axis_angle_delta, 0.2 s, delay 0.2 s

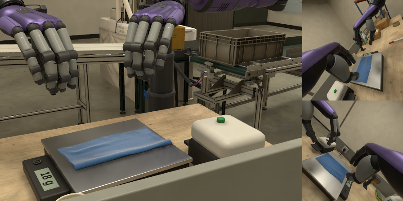R 705 -660 239, 35 13 -93, 87 32 38, 51, tips 26 43 218, 36 120 219, 7 120 219, -22 121 213, -48 124 191. L 694 -422 240, 25 -29 -93, -59 71 -38, 50, tips 27 -43 217, 37 -120 220, 7 -120 219, -22 -121 213, -48 -124 191. Camera 1605 -826 504, -85 41 -34, 43 90 0

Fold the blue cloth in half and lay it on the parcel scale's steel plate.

done
